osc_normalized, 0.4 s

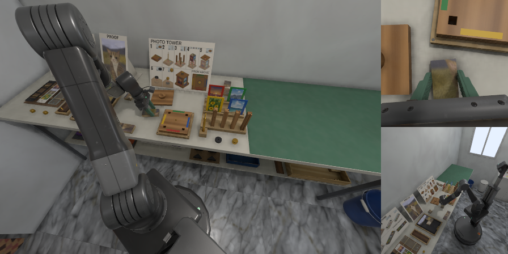R 423 -352 27, -24 -23 -94, -68 74 0, 48. Camera -121 -58 646, 38 -45 -81, -77 -64 0

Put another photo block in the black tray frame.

[0.172, 0.069, 0.321, 0.021, -0.035, 0.148, 0.27]
